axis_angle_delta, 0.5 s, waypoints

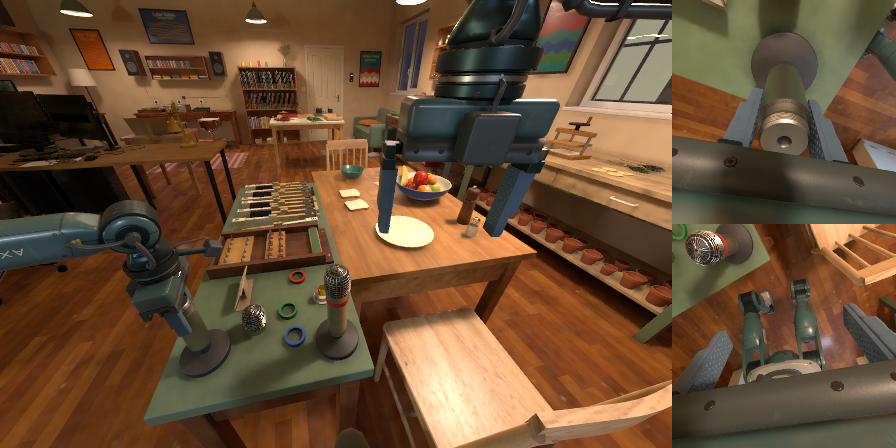R 339 -97 375, 0 0 -100, 0 -100 0, 110. L 371 308 126, 0 0 -100, -91 -41 0, 41. Base. Camera 119 5 506, 85 5 -53, 6 -100 0

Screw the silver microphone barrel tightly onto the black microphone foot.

right position: 0.0 0.0 0.0
left position: 0.0 -0.1 -0.4; rotation: 0.00 -0.03 -1.00 12.0; gripper: 3.1
base: -0.1 0.0 0.0
